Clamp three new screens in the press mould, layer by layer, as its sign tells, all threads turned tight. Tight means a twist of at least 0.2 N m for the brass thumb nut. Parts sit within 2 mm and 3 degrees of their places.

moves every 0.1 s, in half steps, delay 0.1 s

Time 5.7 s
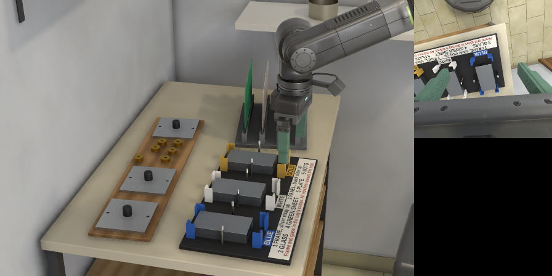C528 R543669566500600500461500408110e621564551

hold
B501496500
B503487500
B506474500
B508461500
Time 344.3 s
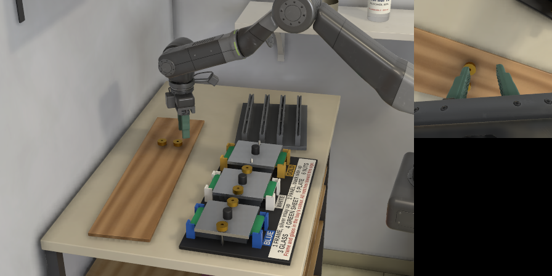C528 R480719681501600500525499403042e551618640

R489500515501496502500
R498500504
hold
hold
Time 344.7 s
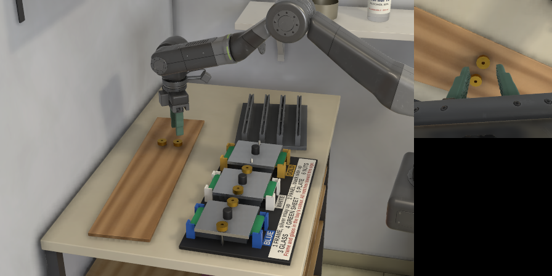C528 R476720686500600500530500404042e549623642

hold
hold
R502512499
R500528497
R500542497
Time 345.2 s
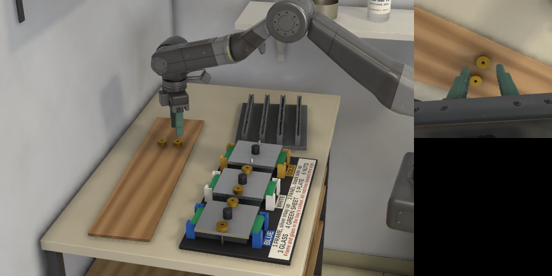C528 R476720686500600500529500404042e549624642

R502546499
R503536500
R503520500
hold
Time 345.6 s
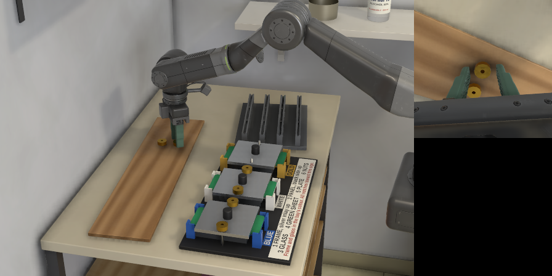C528 R476729686500600500529500404042e547629643

R502500499
R502498499
hold
R502498499500500500460
R502498499500500500460
R502498499500500500460
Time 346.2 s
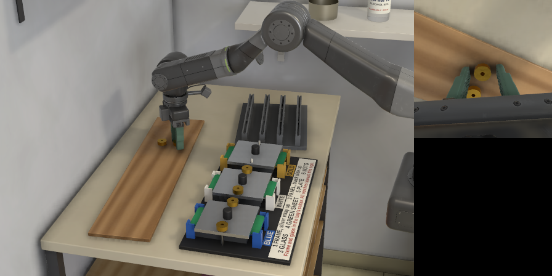C528 R476731686500600500529500404042e547629643

hold
R503498500500500500474
hold
R503496500
R502486499
R507472496498496501500
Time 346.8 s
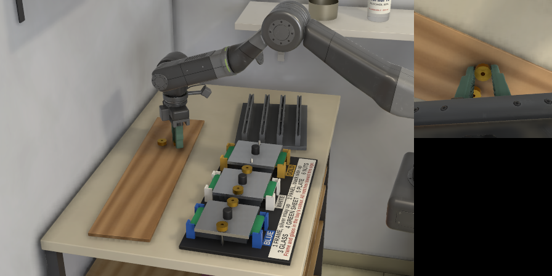C528 R476731686500600500529500404025e547629643

R525460492498490501500
R545456485500484500500
R570462477502476499500
R588472470500468500500
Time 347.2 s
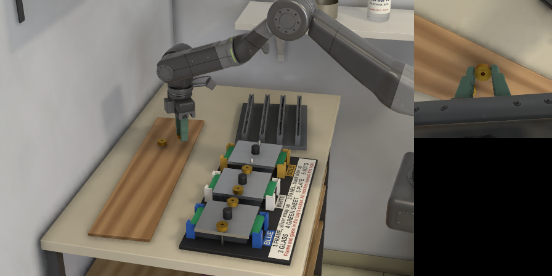C528 R481723684500600500536500407025e551620642

R596476468500466500500
R598478467500466500500
R598480467500464500500
R598480467499464498500
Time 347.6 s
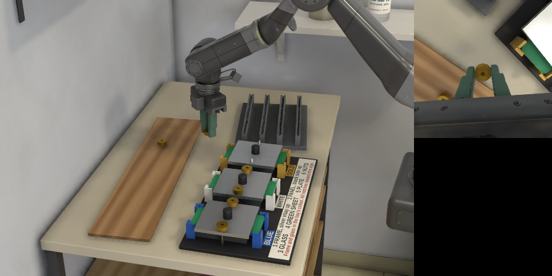C528 R501718677499600500558500419025e563602638

R598478467500464497500
R595480470502466499500
R586488472500468500500
R572498476499470498500
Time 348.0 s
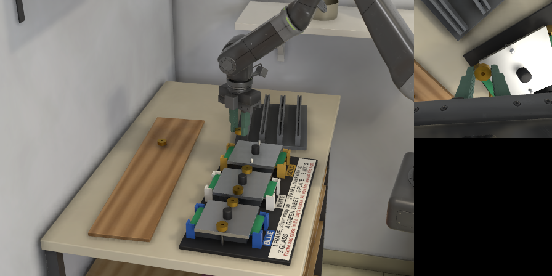C528 R522714670500600500578500437025e575589633

R545508485499478498500
R522512492500488500500
R507506496500494500500
hold
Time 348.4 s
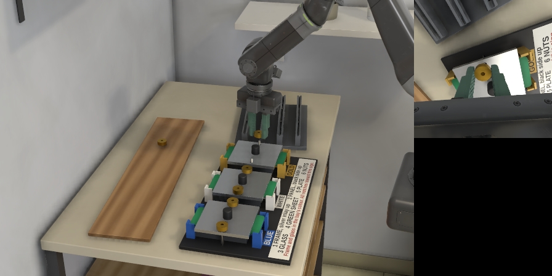C528 R532715667500600500587500451025e580585632

hold
R503506500
R503512500
R501512502
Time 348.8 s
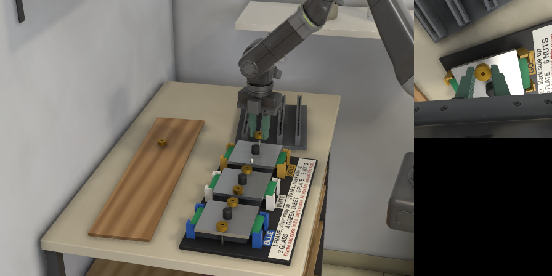C528 R533716667500600500588500452025e579585632

R500512500
R502510499
R502508499500508500500
R503504500501544502500
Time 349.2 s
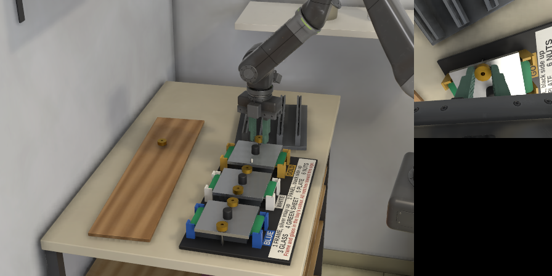C528 R533719667500600499588499452025e577587633

R503502500500582500500
R503502500500600500500
R503502500500606500500
R503502500500606500500
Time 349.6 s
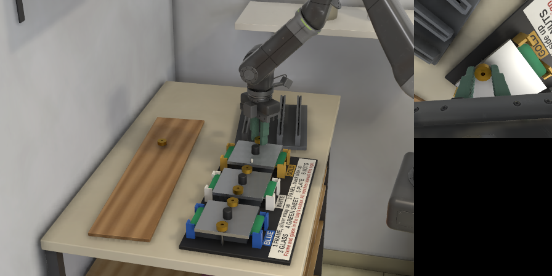C528 R533719667500600500553500415025e577587633

R503502500500606500500
R503502500500606500500
R503502500500606500500
R503502500500606500500
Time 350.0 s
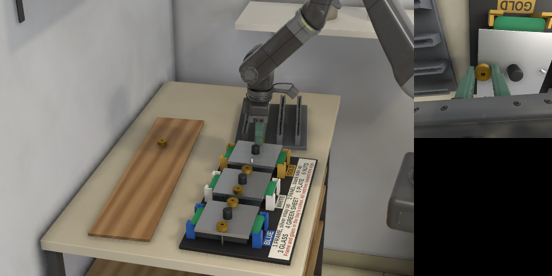C528 R533719667500600500477500403025e577587633

R503502500500606500500
R503502500500604500500
R503502500500604500500
R503502500500606500500
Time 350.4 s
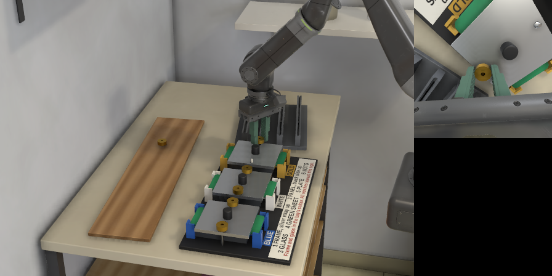C528 R533719667500600500415500448025e577587633

R503502500500606500500
R502502499500606500500
R502502499500606500500
R503502500500606500500
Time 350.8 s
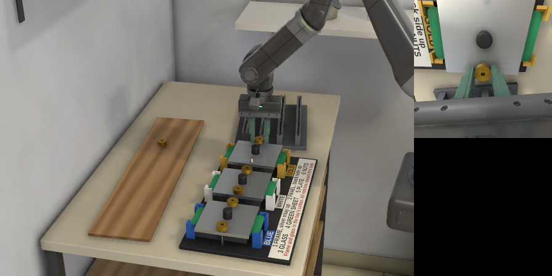C528 R533719667500600500403500524025e577587633

R503502500500606500500
R503502500500606500500
R502502499500604500500
R502502499500604500500
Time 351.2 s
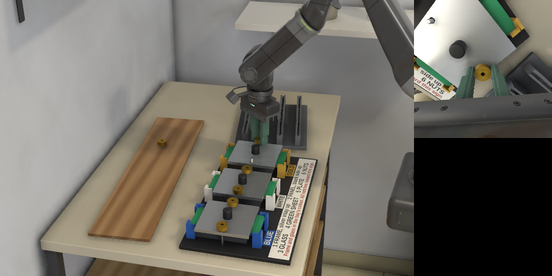C528 R533719667500600500449500586025e577587633

R502502499500598500510
R503502500500564500509
hold
R503502500500506500500
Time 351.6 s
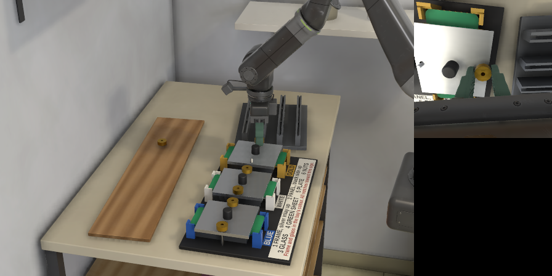C528 R533719667501600500511500599025e577587633

hold
R502498499
hold
hold
hold
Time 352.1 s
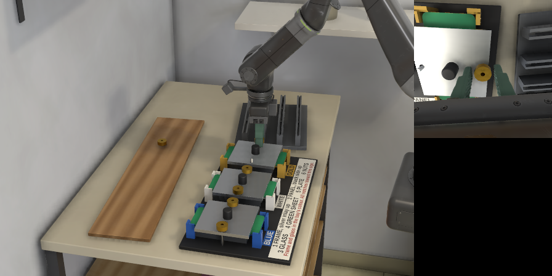C528 R533720667501600500514500599034e577587633

R500498500500452500500
R500498500500406500500
R502498499498392501500
R503500500498390501500
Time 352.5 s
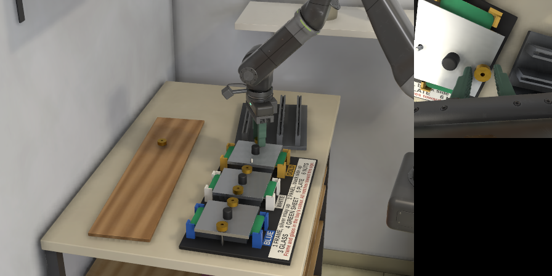C528 R533720667501600500469500595034e577587633

R503500500501390502500
R502498499501390502500
R502498499500390500500
R502498499500390500500
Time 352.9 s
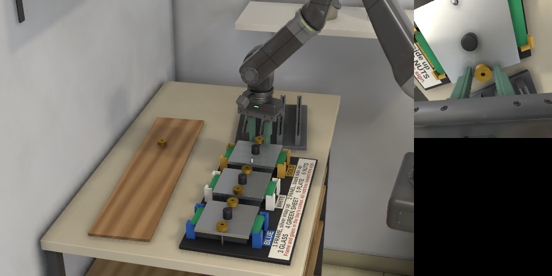C528 R533720667500600500409500541034e577587633

R500498500500390500500
R502498499500390500500
R502500499500390500500
R502500499500390500500
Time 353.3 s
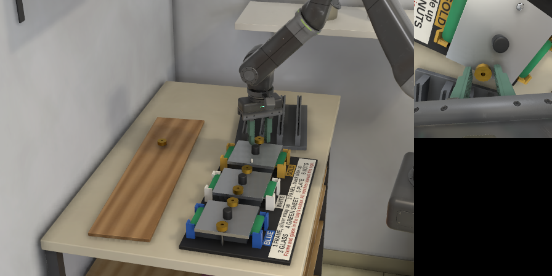C528 R533720667500600500408500461034e577587633

R503498500500390500500
R503498500500390500500
R502498499500390500500
R500498500500388500500
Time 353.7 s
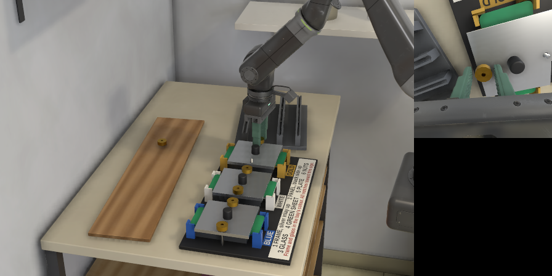C528 R533720667500600500467500406034e577587633

R500498500500388500500
R502500499501390502500
R502500499501390502500
R502498499500390500500
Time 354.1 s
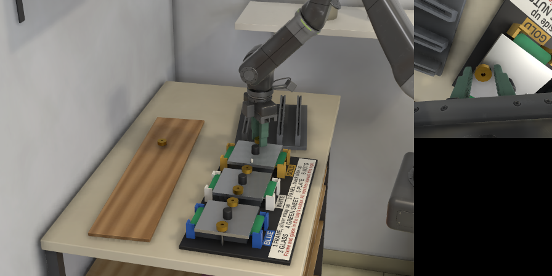C528 R533720667500600500548500413034e577587633

R503498500500390500500
R503498500500390500500
R502498499500390500500
R502498499500390500500
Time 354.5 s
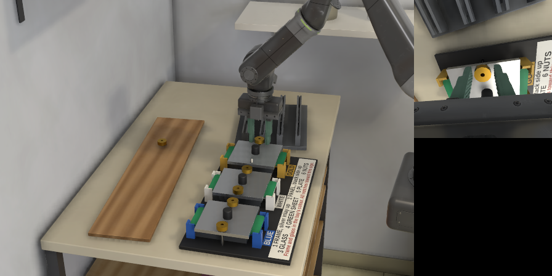C528 R533720667500600500597500477034e577587633

R502500499500390500500
R502500499501390502500
R500498500501390502500
R503498500500398500466
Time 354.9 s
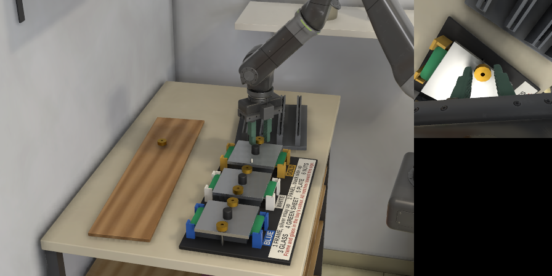C528 R533720667500600500582500557034e577587633

R503498500500436500500
hold
hold
hold
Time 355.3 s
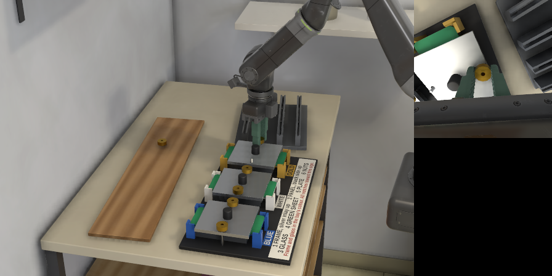C528 R533720667500600500555500584024e577587633

R501498502500500500500
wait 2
R501498502500548500500
R501498502500594500500
R501498502500610500500
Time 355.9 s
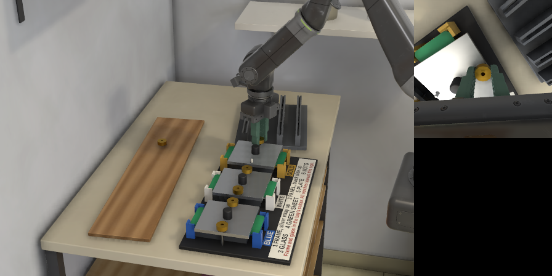C528 R533720667500600500573500568024e577587633

R501498502500612500500
R501498502500612500500
R501498502500612500500
R501498502500612500500
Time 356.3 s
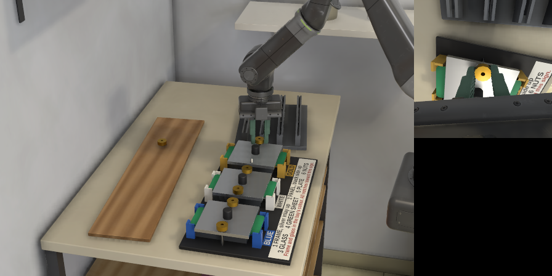C528 R533720667500600500600500493024e577587633

R503498500500612500500
R503498500500612500500
R503498500500612500500
R503498500500612500500
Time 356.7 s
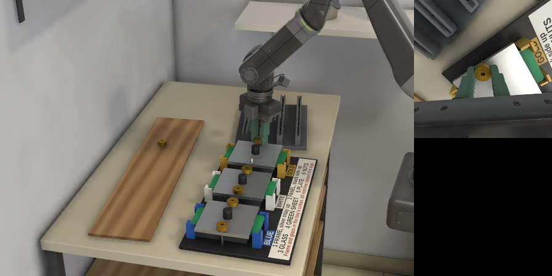C528 R533720667500600500562500422024e577587633

R503498500500614500500
R503498500500614500500
R503498500500612500500
R503498500500610500500
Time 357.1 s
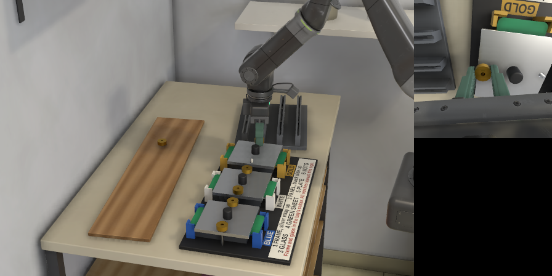C528 R533720667500600500482500402024e577587633

R503498500500610500500
R503498500500610500500
R503498500500610500500
R503498500500610500500
